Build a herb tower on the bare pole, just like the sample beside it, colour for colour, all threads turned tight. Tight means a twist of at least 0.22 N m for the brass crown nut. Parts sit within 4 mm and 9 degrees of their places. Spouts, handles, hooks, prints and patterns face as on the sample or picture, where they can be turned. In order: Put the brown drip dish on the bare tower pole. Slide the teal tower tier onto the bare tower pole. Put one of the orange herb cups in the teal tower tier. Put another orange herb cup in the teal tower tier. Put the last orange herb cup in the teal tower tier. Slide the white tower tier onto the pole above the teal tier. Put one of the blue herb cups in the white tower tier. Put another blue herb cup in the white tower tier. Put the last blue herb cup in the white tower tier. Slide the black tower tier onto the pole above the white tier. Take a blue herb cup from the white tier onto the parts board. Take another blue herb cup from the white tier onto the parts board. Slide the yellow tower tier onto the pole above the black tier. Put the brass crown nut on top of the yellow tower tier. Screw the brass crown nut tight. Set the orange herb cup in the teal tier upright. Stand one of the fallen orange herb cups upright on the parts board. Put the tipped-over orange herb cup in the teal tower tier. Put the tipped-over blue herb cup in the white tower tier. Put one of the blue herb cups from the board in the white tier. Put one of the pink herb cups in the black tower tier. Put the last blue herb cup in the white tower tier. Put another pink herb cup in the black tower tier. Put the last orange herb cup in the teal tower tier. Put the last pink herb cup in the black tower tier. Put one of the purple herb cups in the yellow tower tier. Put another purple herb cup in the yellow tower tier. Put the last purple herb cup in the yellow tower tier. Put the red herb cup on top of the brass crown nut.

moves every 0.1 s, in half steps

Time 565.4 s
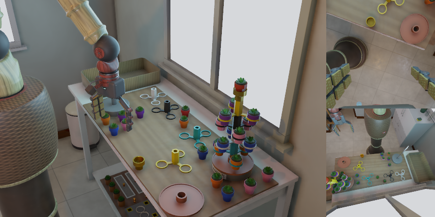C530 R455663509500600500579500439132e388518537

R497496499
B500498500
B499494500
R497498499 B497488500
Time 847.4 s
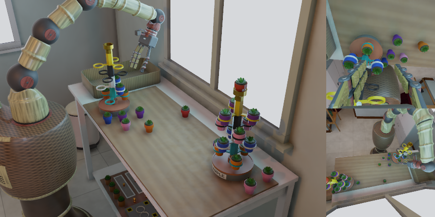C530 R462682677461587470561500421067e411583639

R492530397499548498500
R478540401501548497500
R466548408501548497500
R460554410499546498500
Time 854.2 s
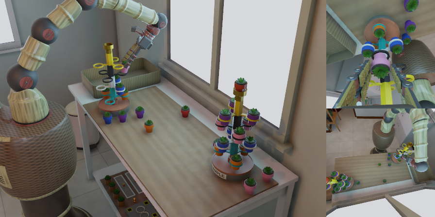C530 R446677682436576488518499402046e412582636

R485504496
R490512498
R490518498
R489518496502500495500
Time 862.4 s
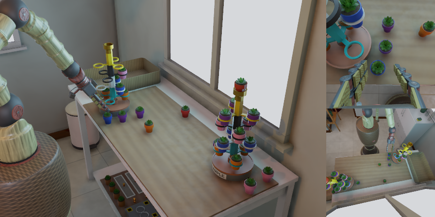C530 R418718637542587526554499416064e366578556

R498508514503498501500
R501502502
hold
hold
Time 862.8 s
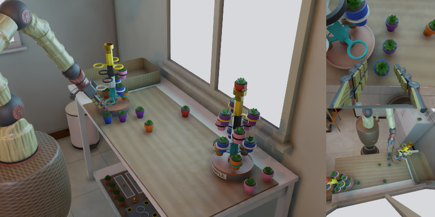C530 R418720640542587527555500416064e366579557

hold
hold
hold
R503498496
hold
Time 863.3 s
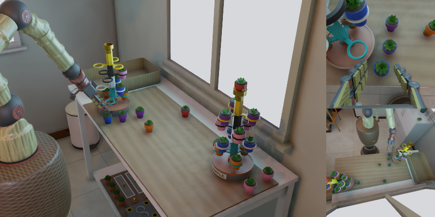C530 R418720639542587527555500416064e366579557

R503496496
hold
hold
R501508497
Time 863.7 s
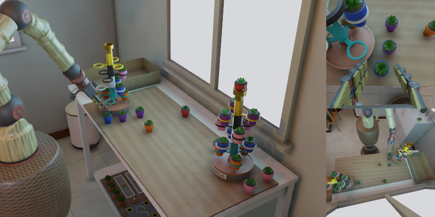C530 R418720639542587528555500416064e367579557

R501522497
R503540496
R504548498500500500496
R504544498
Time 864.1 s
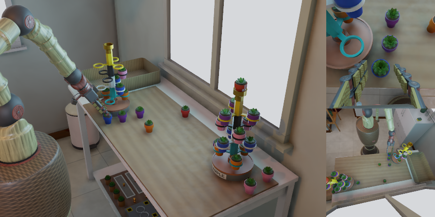C530 R419728640542587527555500416064e368585560

R504530498
R501512497502500499500
hold
hold
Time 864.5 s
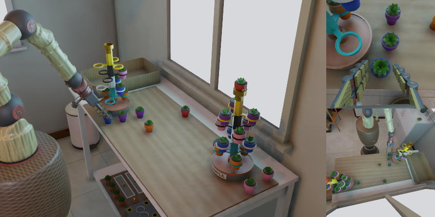C530 R419731640542587527555500416059e368589560

R501496497500500500485
hold
hold
hold
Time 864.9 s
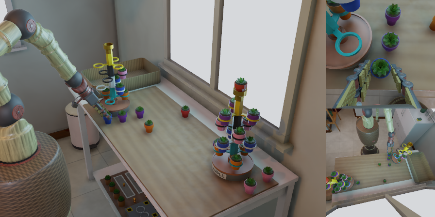C530 R419731640542587527555500416047e368589561

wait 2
R499498498500500500497
R498496496
R497484495
R495468489
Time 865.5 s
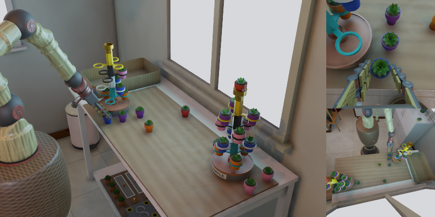C530 R419731639542587527555500416047e368588560

R488436486
R480412483502502499500
R472396489503502496500
R465398502503504492500
